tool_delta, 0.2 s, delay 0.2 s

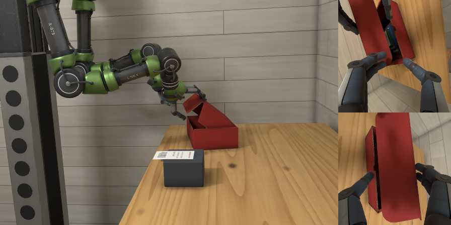R 80 260 1414, 59 61 52, 71 -71 2, 90, tips 0 -55 145, 12 51 147, -12 52 147. L 21 253 1545, 62 68 -39, -57 73 37, 36, tips 0 27 146, 12 -26 147, -12 -26 147. Base. Camera 1187, -1 19 98, 100 4 0

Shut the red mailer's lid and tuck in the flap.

R500482500504500501501t500500500i500501500m500499500 L572488513498501500514t500508500i500491500m500491500 B500500500
